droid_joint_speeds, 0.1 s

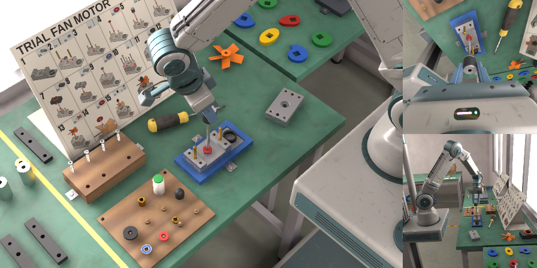R joints -19 32 28 109 -27 65 -12, 401 233 176, -10 -35 -93, 96 -27 0, 32. Torso joints 556. Base. Camera -168 802 1117, 45 -43 -78, -69 -72 0

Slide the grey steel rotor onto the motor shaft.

[-0.08, 0.28, -0.11, 0.06, -0.17, -0.29, 0.16, 1.00, 0.000, 0.000, 0.000, 0.00]
